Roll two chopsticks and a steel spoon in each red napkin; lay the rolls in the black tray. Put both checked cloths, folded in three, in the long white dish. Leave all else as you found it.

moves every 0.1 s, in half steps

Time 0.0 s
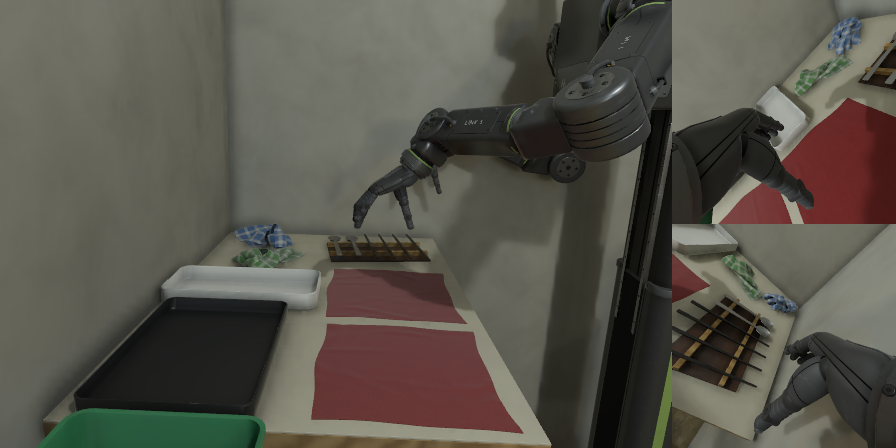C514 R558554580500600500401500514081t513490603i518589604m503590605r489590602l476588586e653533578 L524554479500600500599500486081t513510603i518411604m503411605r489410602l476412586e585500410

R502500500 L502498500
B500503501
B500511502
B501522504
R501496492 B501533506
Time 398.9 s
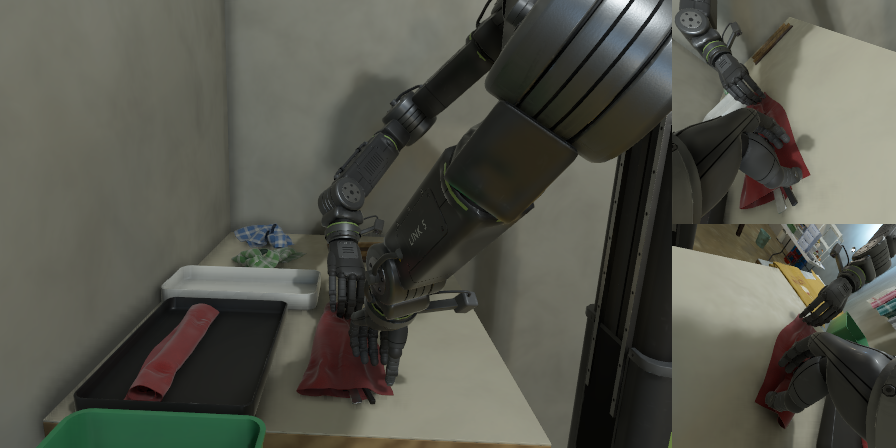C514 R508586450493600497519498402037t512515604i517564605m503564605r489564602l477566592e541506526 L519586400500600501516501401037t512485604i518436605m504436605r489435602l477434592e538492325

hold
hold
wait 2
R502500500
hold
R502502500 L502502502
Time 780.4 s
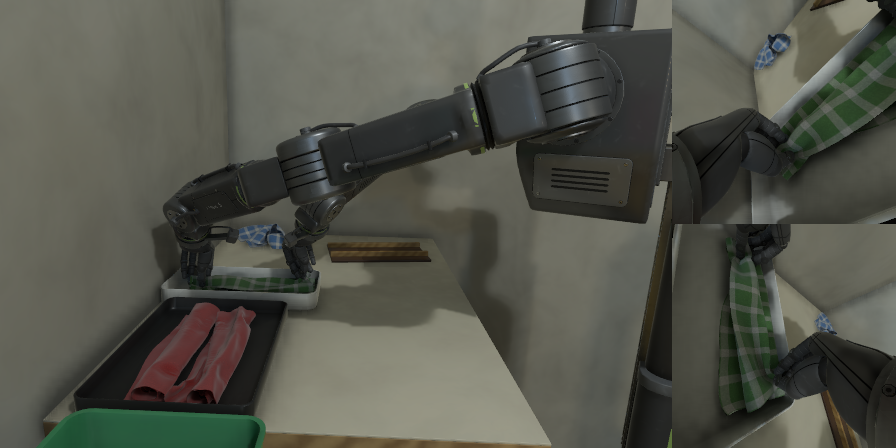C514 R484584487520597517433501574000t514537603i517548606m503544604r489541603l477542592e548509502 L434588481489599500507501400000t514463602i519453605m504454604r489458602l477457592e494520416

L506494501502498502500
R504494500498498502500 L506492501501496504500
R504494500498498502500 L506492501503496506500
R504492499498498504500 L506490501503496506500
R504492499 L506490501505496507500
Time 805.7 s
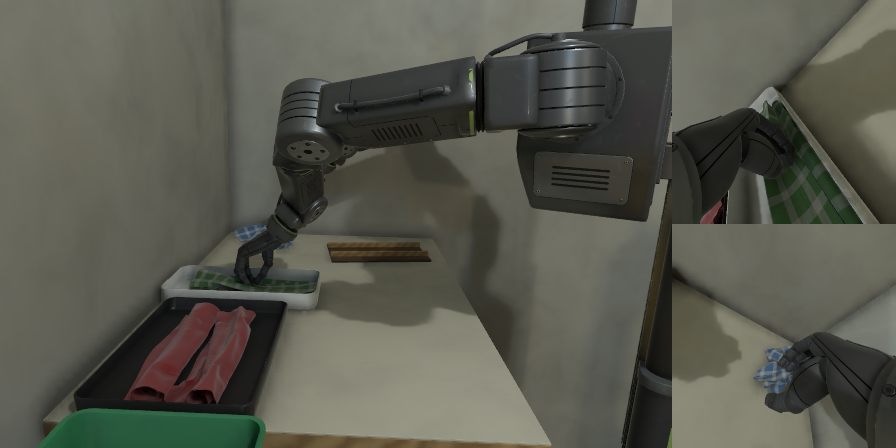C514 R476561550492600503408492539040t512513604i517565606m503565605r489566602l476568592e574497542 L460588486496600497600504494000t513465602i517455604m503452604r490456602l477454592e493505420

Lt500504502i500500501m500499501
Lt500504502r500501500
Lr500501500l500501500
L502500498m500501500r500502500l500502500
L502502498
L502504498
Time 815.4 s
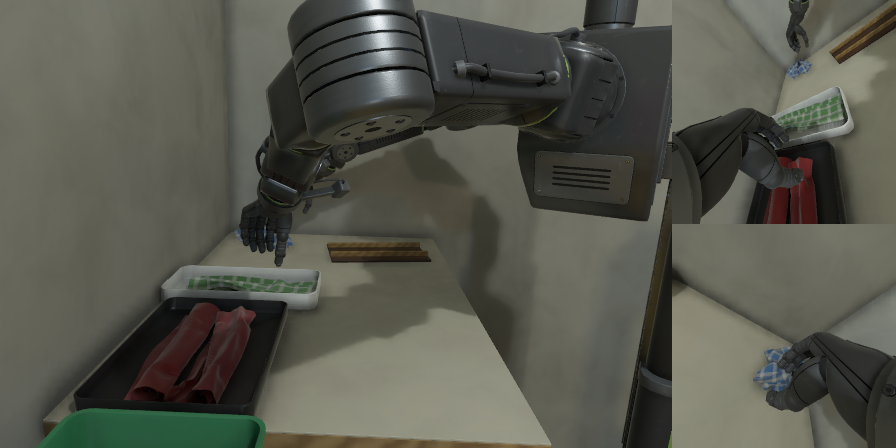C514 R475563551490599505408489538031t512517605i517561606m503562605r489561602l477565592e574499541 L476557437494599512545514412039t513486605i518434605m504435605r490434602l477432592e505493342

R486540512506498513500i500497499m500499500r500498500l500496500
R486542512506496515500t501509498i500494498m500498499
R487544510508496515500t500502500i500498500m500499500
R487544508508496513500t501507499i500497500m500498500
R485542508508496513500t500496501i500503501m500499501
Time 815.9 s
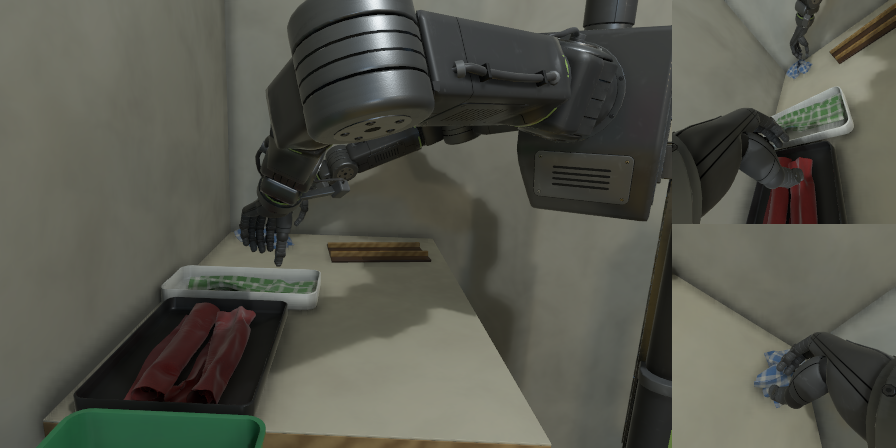C514 R471572554480598509409478535021t513523604i517556605m504559605r489559602l477561592e572507538 L476557437494599512545514412039t513486605i518434605m504435605r490434602l477432592e505493342

R485542506508496513500
R487536504507496511500
R494528503507498507500
R498516502
R502506502502500502500
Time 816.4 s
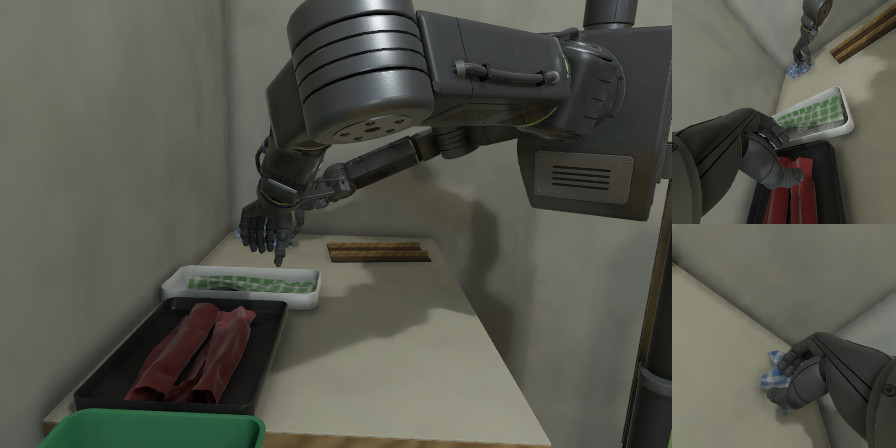C514 R468580555474596514410471532026t513520605i517558605m504558605r489559602l477561592e569514534 L476557437494599512545514412039t513486605i518434605m504435605r490434602l477432592e505493342

hold
hold
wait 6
R504504499
R504510500
R504516500
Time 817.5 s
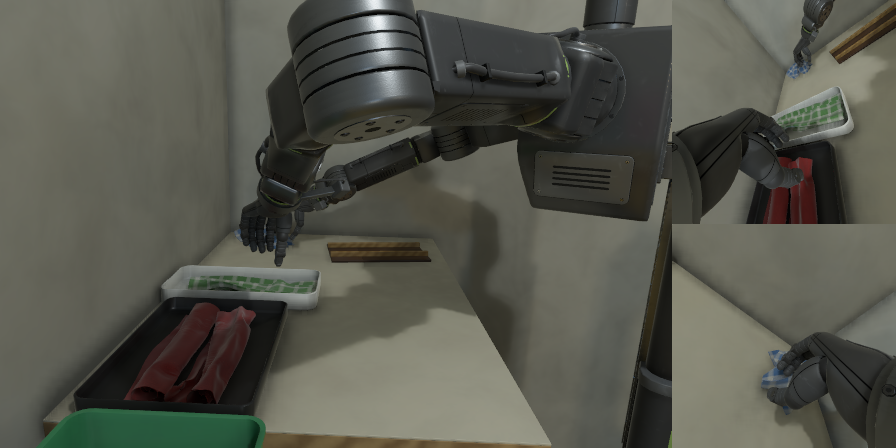C514 R468580555474596513410471532026t513520605i517558605m504558605r489559602l477561592e569515534 L476557437494599512545514412039t513486605i518434605m504435605r490434602l477432592e505493342

R504518500
R502520500
R502522500
R502520500
R502516500
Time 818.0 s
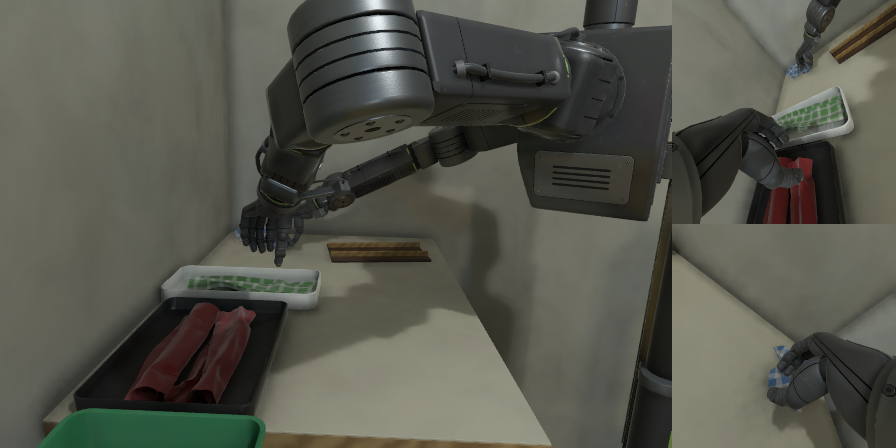C514 R468586555474596513410471532026t513520605i517558605m504558605r489559602l477561592e567518530 L476557437494599512545514412039t513486605i518434605m504435605r490434602l477432592e505493342

hold
R504504499
hold
Rt500502500i500498500m500498500r500498500l500498500
Rt500506499i500497499m500498499r500493500l500493500
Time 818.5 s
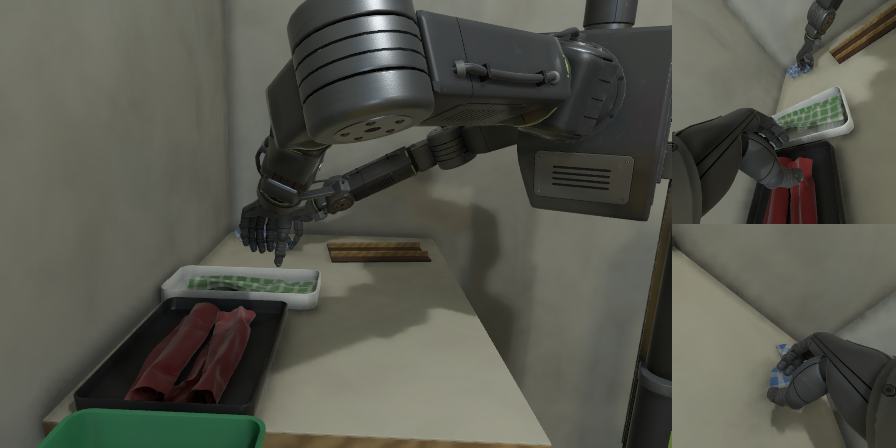C514 R467587556474596513410471532025t513520605i517558605m504558605r489559602l477561592e567519529 L476557437494599512545514412039t513486605i518434605m504435605r490434602l477432592e505493342

Rt500503500i500498500m500497500r500497500l500498500
Rt500503500i500499500m500499500r500495500l500495500
Rt501509498i500496499m500497499
Rt501517494i500491497m500495498r500496500l500495500
Rt502519493i500489497m500494498
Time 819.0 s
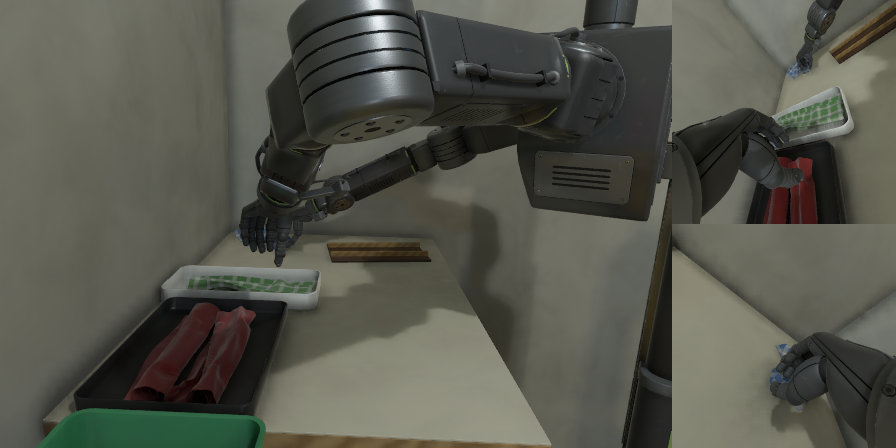C514 R467587555474596513410471532009t513531603i517552604m504554604r489552603l477554592e567519529 L476557437494599512545514412039t513486605i518434605m504435605r490434602l477432592e505493342

Rr500497500
Rt501507498i500495499m500497500l500498500
Rm500497500r500498500l500498500
Rt501507497i500494498m500496499r500498500l500497500
Ri499493498m500496499r500497500
Rt501508497m500496499l500498500
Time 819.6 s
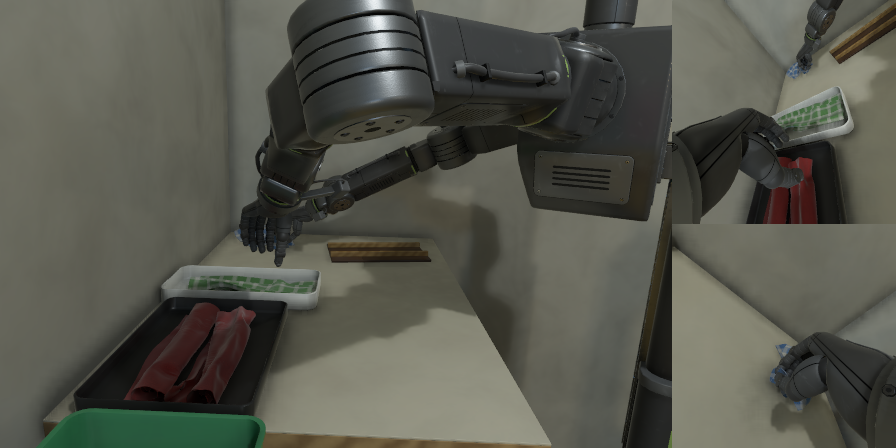C514 R467587556474596513410471532000t514539600i517548604m503550604r489547603l477549592e567519529 L476557437494599512545514412039t513486605i518434605m504435605r490434602l477432592e505493342

Rm500496499
Ri500492498m500495499r500498499l500498500
Rt501509496
hold
Rt501511496i500491497m501495498r500498500l500498500
hold
Rt501511495m500494498
Rt501512494i499490496r500499500l500499500
R506494499m500493497r500499500
R506488499
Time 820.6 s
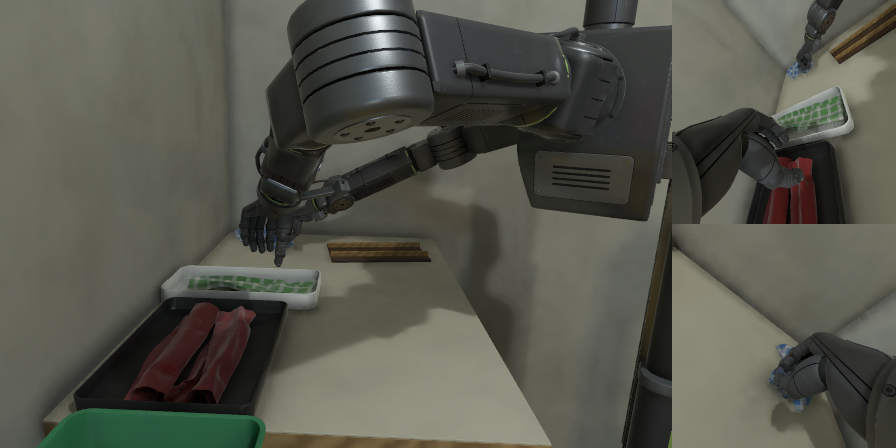C514 R468587556474596513410471532000t514538602i517547605m503548605r489543602l476545592e567519529 L476557437494599512545514412039t513486605i518434605m504435605r490434602l477432592e505493342

R506478499
R508470499
R508460497e511470526
R512452499
R514444498500498502500
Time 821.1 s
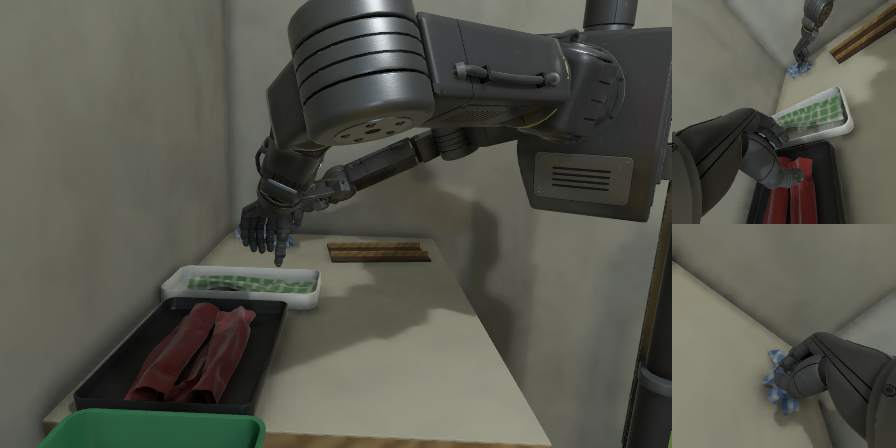C514 R468580555474595514410470532000t514539602i517547605m503548605r489543602l476545592e569515534 L476558437494599512545514412039t513486605i518434605m504435605r490434602l477432592e505493342

R517436496
R519430494498498502500
R523430493
R525430491496496500500
R527430491
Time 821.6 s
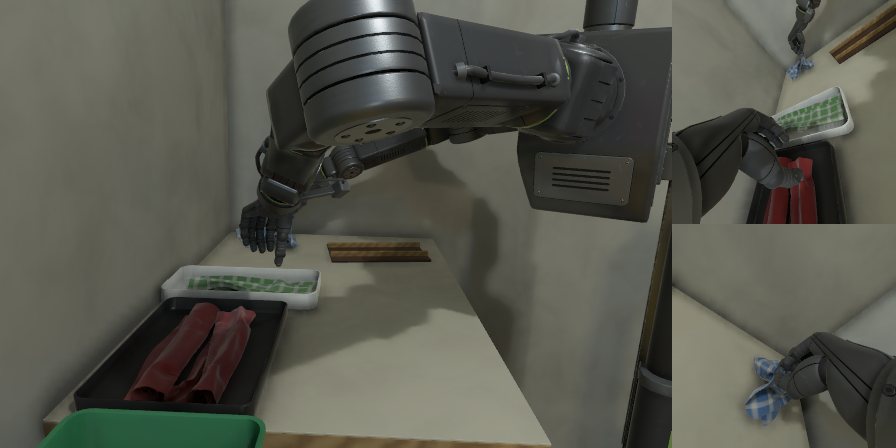C514 R472565554472595512410470531000t514539602i517547605m503548605r489543602l476545592e576506542 L476557437494599513545514412039t513486605i518434605m504435605r490434602l477432592e505493341

R528430489498496502500e531450526
R530432488498496502500e531454526
R532434488498494502500e533456524 Le496500501
R534436486498494502500e536460523
R534434486498494502500
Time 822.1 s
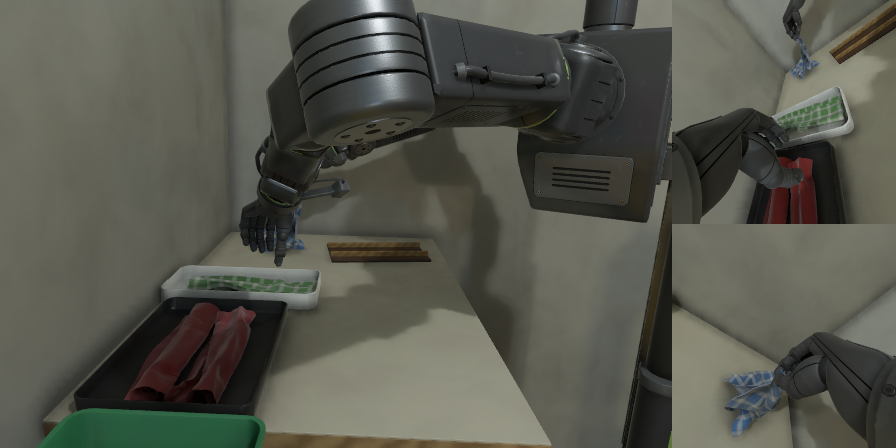C514 R478551552471595510409469528000t514539602i517547605m503548605r489543602l476545592e584496548 L476557437494599513545514412039t513486605i518434605m504435605r490434602l477432592e505493341

R536436486498494502500
R536436484498494502500
R538436483498494502500
R538438483500494502500
R540440483500494502500
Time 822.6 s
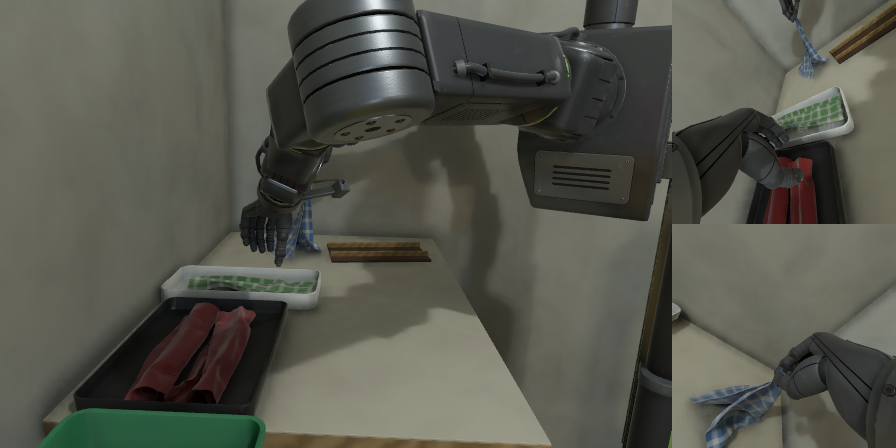C514 R485537548469595508408468524000t514539602i517547605m503548605r489543602l476545592e593489552 L476557437494599512545514412039t513486605i518434605m504435605r490434602l477432592e505493342

R545442481500492502500
R547444480500492502500
R547446478500490502500
R549448476500490502500e545472508
R547452476500490500500
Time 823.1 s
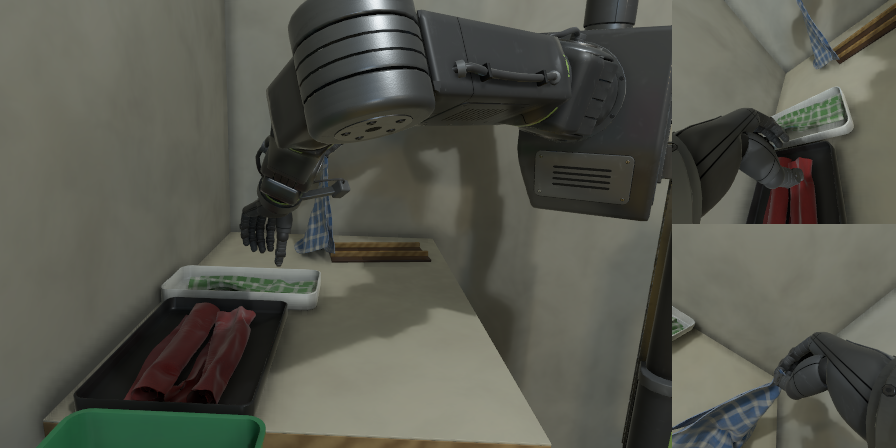C514 R495526544467594506408466518000t514539602i517547605m503548605r489543602l476545592e603484555 L476557437494599512545514412039t513486605i518434605m504435605r490434602l477432592e505493342

R545456477500492500500
R541462481500492500500
R536468482500494502500
R530474486500494502500
R524480489
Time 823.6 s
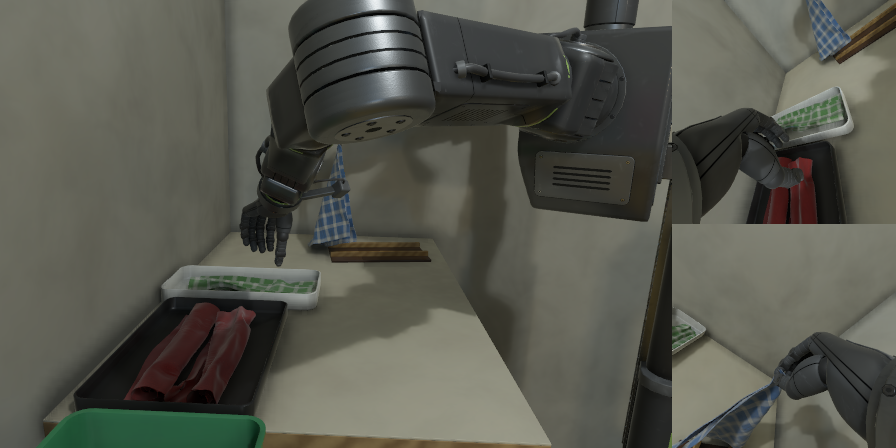C514 R502519540466594505407465514000t514539602i517547605m503547605r489543602l476545592e611481556 L476557437494599512545514412039t513486605i518434605m504435605r490434602l477432592e505493342

R517486492
R511494495500498500500
hold
hold
R502498500
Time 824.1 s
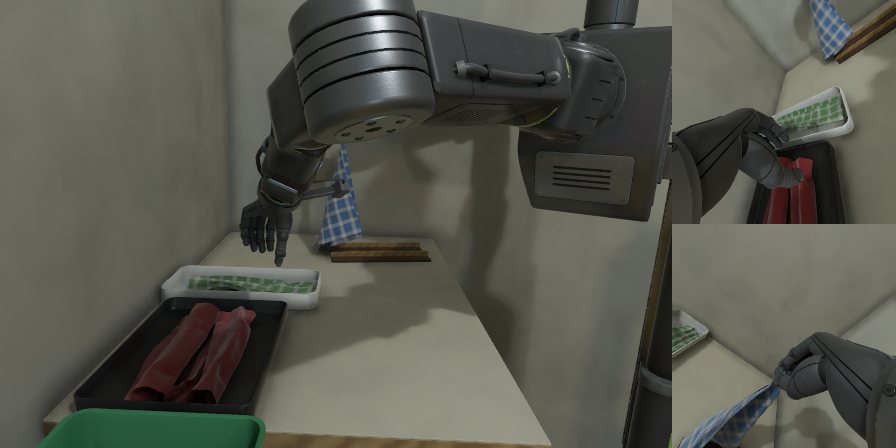C514 R504518539466594505407465513000t514539602i517547605m503547605r489543602l476545592e613480556 L476557437494599512545514412039t513486605i518434605m504435605r490434602l477432592e505493342

hold
hold
hold
hold
R502494498 L502494500
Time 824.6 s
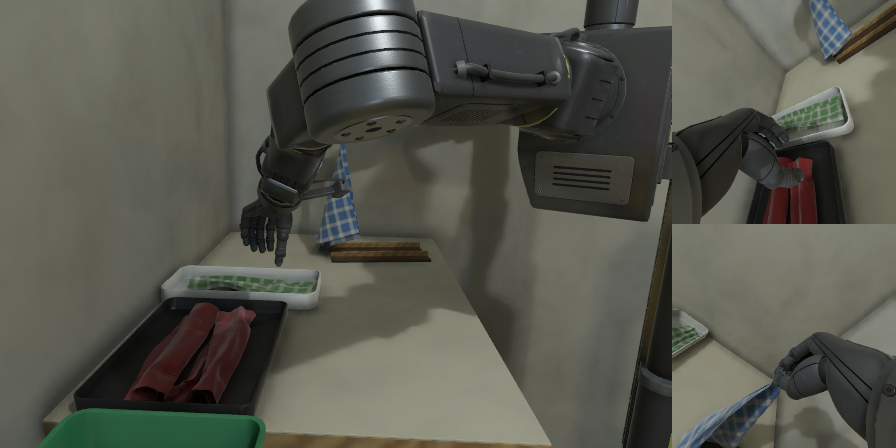C514 R504518539466594505407465513000t514539602i517547605m503547605r489543602l476545592e613480556 L476557437494599512545514412039t513486605i518434605m504435605r490434602l477432592e505493342

R502482498e496478500 L502482500e498482504
R502464498e496460500 L502464500e498464504
R502446500e496444500 L502446498e498446504
R504438500e498440500 L504438499e498440502
R504436500e498440500 L502438498e498440502
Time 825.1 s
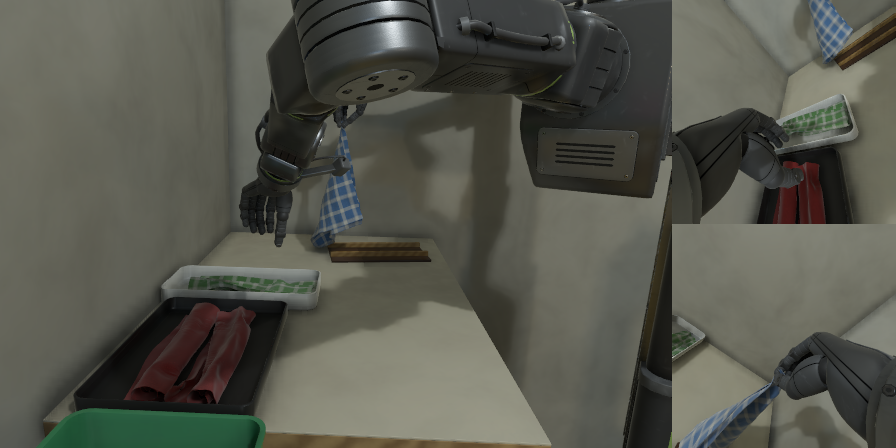C514 R504508539466594505407465513000t514539602i517547605m503547605r489543602l476545592e613472556 L476548437494599512545514412039t513486605i518434605m504435605r490434602l477432592e505486342

R502446498e498446500 L502446500e498444504
R502464498e496462500 L502464500e496460503
hold
hold
hold
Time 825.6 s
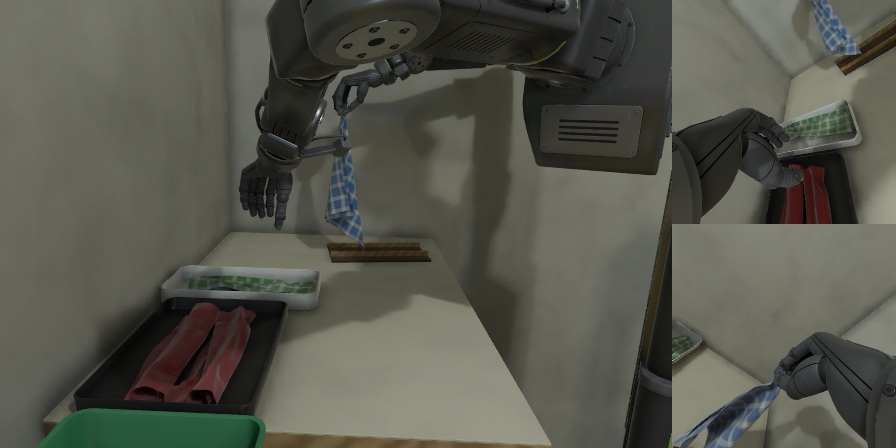C514 R504503539466594505407465513000t514539602i517547605m503547605r489543602l476545592e613465556 L476543437494599512545514412039t513486605i518434605m504435605r490434602l477432592e505478342

hold
hold
hold
B499499502
B496494513
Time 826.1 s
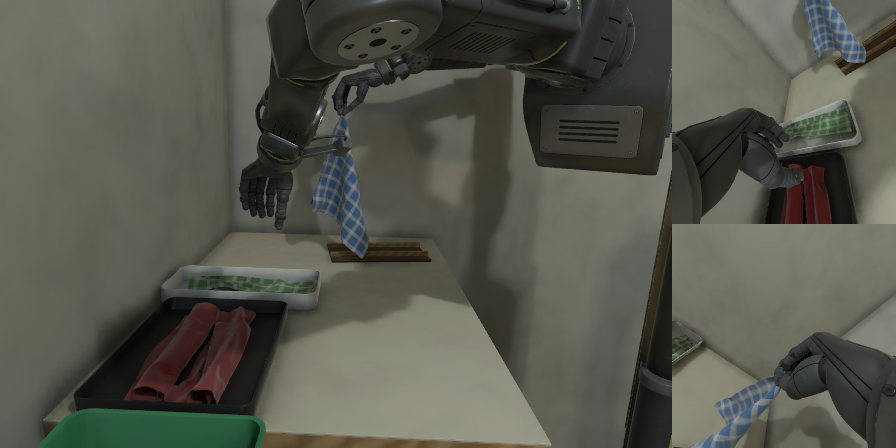C514 R503503539466594504407465512000t514539602i517547605m503547605r489543602l476545592e613465556 L476543436494599512545514412039t513486605i518434605m504435605r490434602l477432592e506478342

B490486530
B485477546
B481471557
B480469562
B480470561
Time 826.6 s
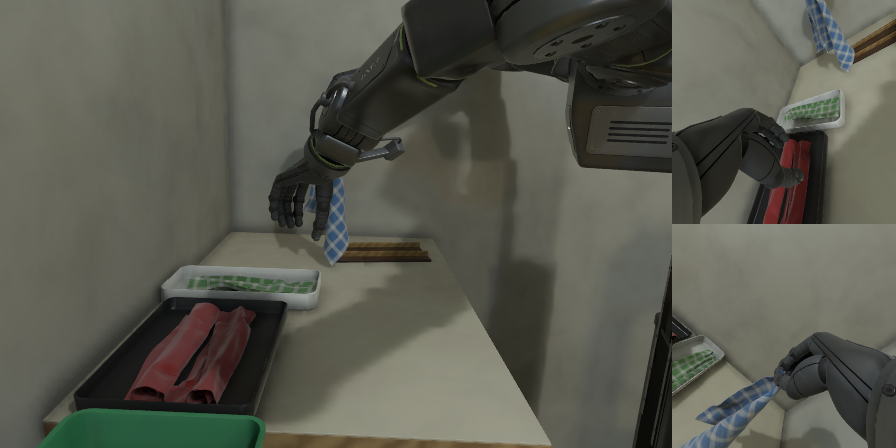C514 R499502524465594498407465494000t514539602i517547605m503547605r489543602l476545592e604465561 L492542418491599511561514422039t513486605i518434605m504435605r490434602l477432592e535478332

B483475552
Rl501499500 B488482538
B494490520
hold
hold
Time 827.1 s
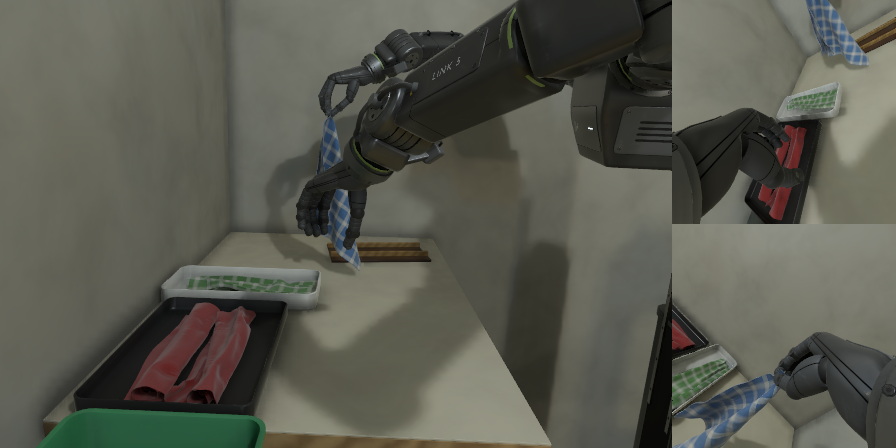C514 R497503517466594494407465485000t514539602i517547605m503547605r489543602l477544592e597465564 L500543411490599510569514429039t513486605i518434605m504435605r490434602l477432592e556478328

hold
hold
hold
hold
hold
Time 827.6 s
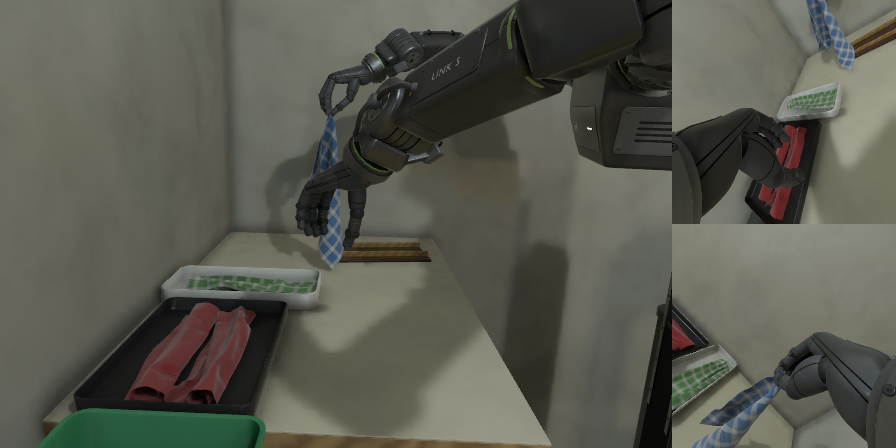C514 R497503517466594494407465485000t514539602i517547605m503547605r489543602l477544592e597465564 L500542411490599510569514429039t513486605i518434605m504435605r490434602l477432592e556478328

hold
hold
hold
hold
hold
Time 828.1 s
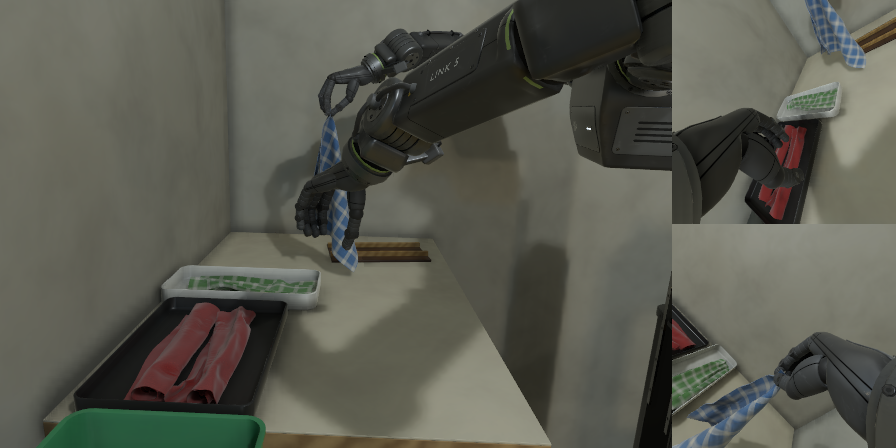C514 R497503517466594494407465485000t514539602i517547605m503547605r489543602l477544592e597465564 L500543411490599510569514429039t513486605i518434605m504435605r490434602l477432592e556478328

hold
hold
hold
hold
hold
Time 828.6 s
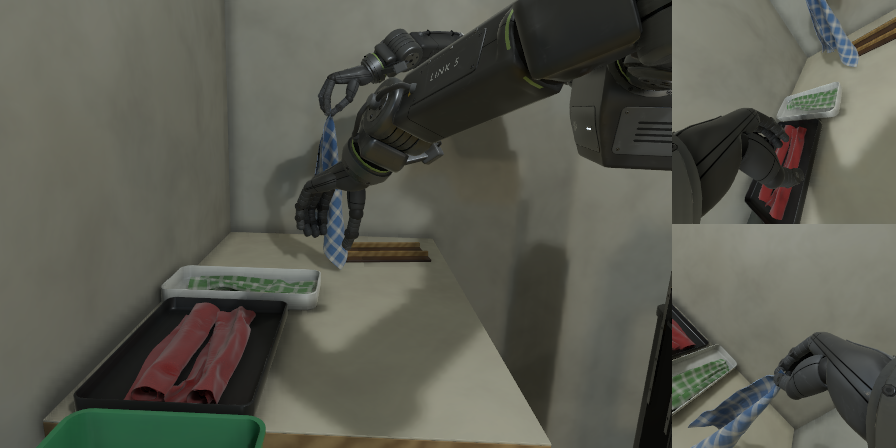C514 R497503517466594494407465485000t514539602i517547605m503547605r489543602l477544592e597465564 L500543411490599510569514429039t513486605i518434605m504435605r490434602l477432592e556478328

hold
hold
hold
hold
hold
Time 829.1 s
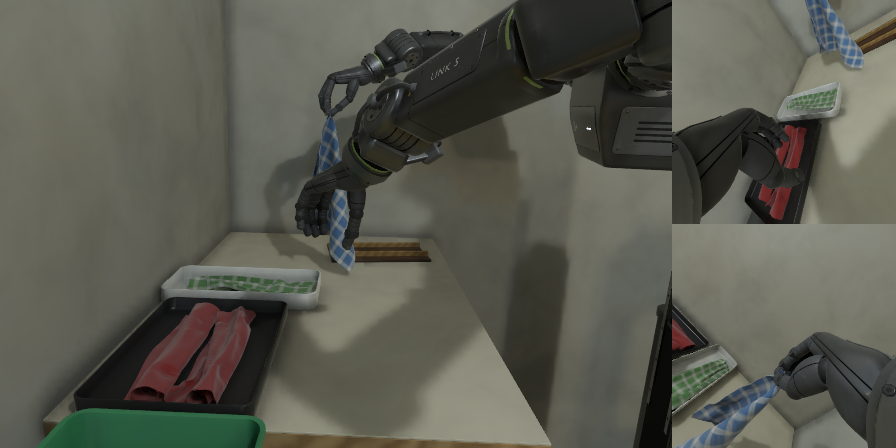C514 R497503517466594494407465485000t514539602i517547605m503547605r489543602l477544592e597465564 L500543411490599510569514429039t513486605i518434605m504435605r490434602l477432592e556478328

hold
hold
hold
hold
hold
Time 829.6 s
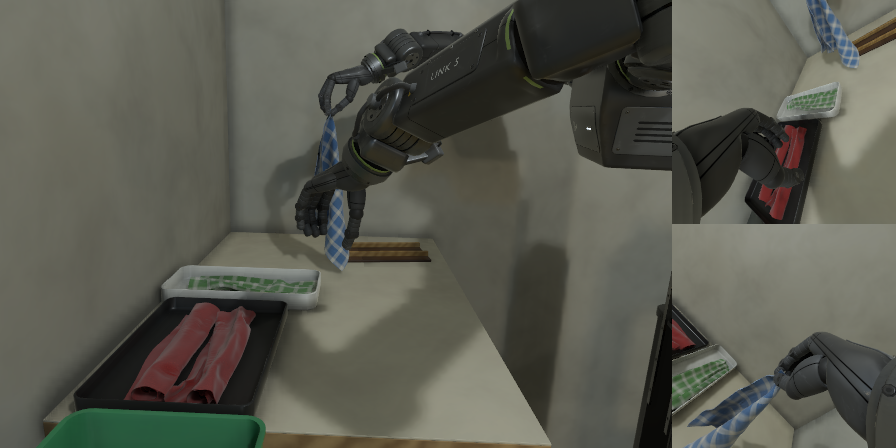C514 R497503517466594494407465485000t514539602i517547605m503547605r489543602l477544592e597465564 L500543411490599510569514429039t513486605i518434605m504435605r490434602l477432592e556478328

hold
hold
hold
hold
hold
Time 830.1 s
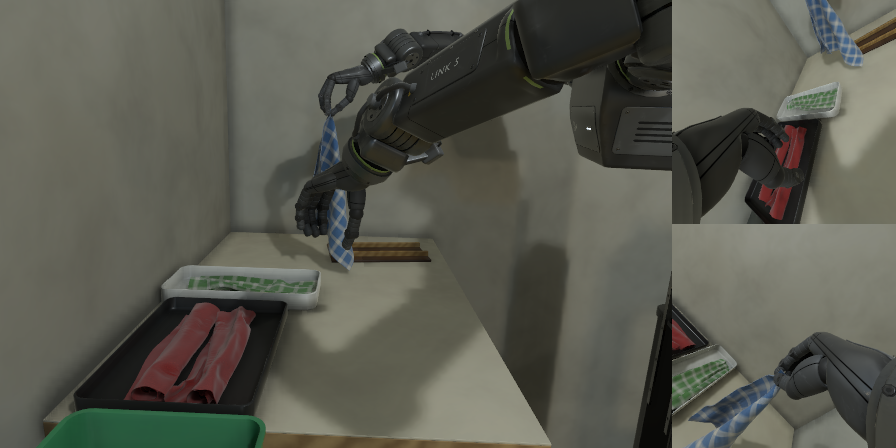C514 R497503517466594494407465485000t514539602i517547605m503547605r489543602l477544592e597465564 L500543411490599510569514429039t513486605i518434605m504435605r490434602l477432592e556478328

hold
hold
hold
hold
hold
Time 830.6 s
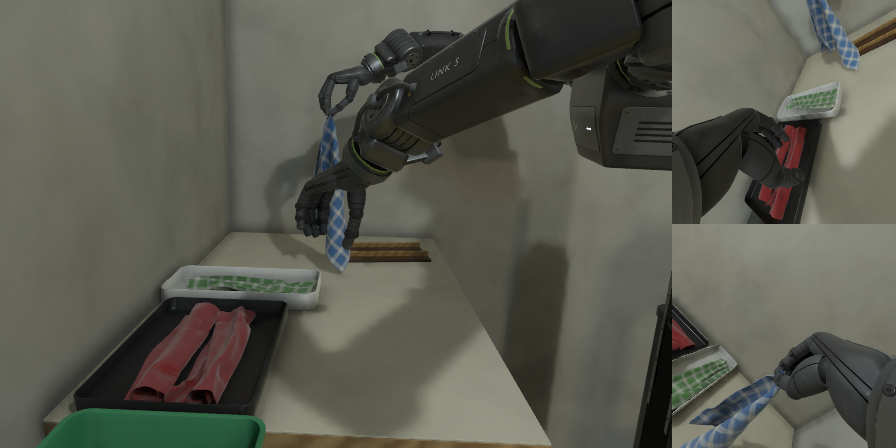C514 R497503517466594494407465485000t514539602i517547605m503547605r489543602l477544592e597465564 L500543411490599510569514429039t513486605i518434605m504435605r490434602l477432592e556478328

hold
hold
hold
hold
hold
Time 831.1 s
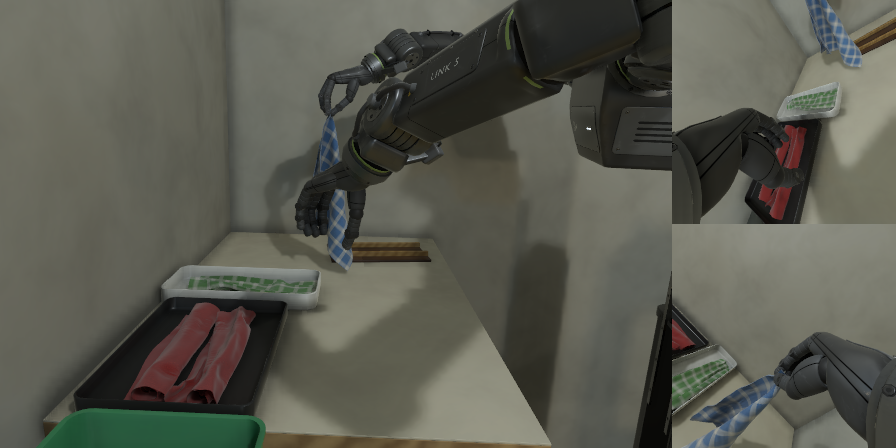C514 R497503517466594494407465485000t514539602i517547605m503547605r489543602l477544592e597465564 L500543411490599510569514429039t513486605i518434605m504435605r490434602l477432592e556478328

hold
hold
hold
hold
hold
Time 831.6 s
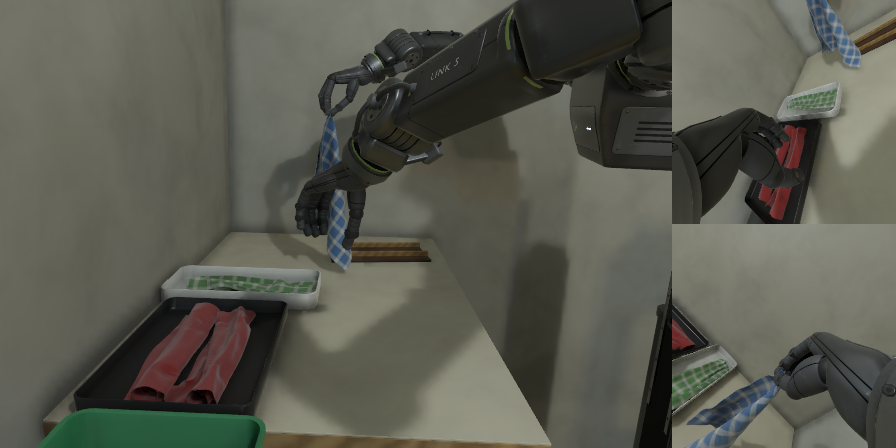C514 R497503517466594494407465485000t514539602i517547605m503547605r489543602l477544592e597465564 L500543411490599510569514429039t513486605i518434605m504435605r490434602l477432592e556478328

hold
hold
hold
hold
hold
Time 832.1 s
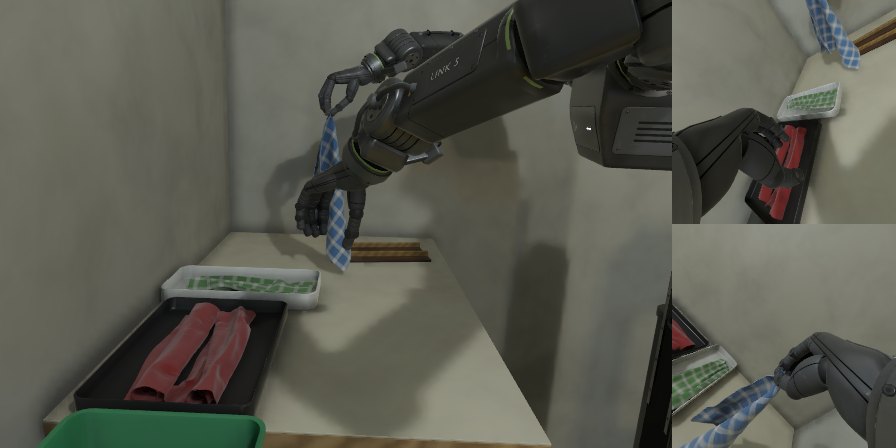C514 R497503517466594494407465485000t514539602i517547605m503547605r489543602l477544592e597465564 L500543411490599510569514429039t513486605i518434605m504435605r490434602l477432592e556478328

hold
hold
hold
hold
hold
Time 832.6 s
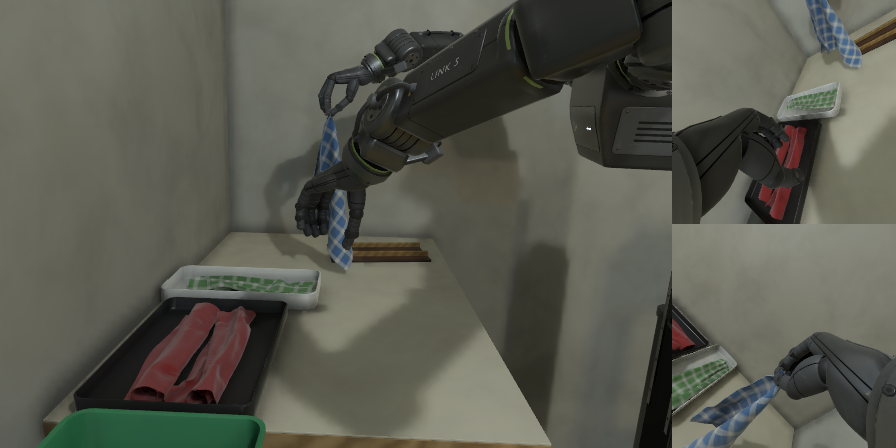C514 R497503517466594494407465485000t514539602i517547605m503547605r489543602l477544592e597465564 L500543411490599510569514429039t513486605i518434605m504435605r490434602l477432592e556478328

hold
hold
hold
hold
hold
hold
